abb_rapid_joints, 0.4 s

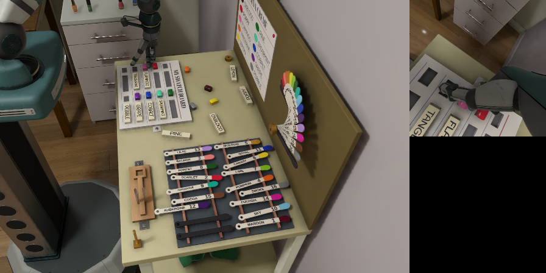R joints -45 50 103 28 -41, 382 305 819, -5 -60 -80, 6 80 -60, 0, tips 76 33 110, 20 44 119, 5 40 64. Torso joints 675. Base. Camera 444 -781 1633, 9 66 -75, 99 -12 2
MoveAbsJ [-44.8,49.5,102.9,27.7,-40.7], vmax, fine, tool0;
g_MoveTo 0.0;
Set_thumb [76.1,33.3,110.4];
Set_index [20.3,44.5,119.2];
Set_middle [5.0,40.2,63.7];
Set_torso [675.4];
Set_base [0.0,0.0,0.0];

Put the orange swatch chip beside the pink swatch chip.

MoveAbsJ [-44.2,47.8,102.7,29.5,-41.3], vmax, fine, tool0;
Set_thumb [69.3,38.4,112.8];
Set_index [20.3,46.0,119.9];
Set_base [0.1,0.0,0.0];
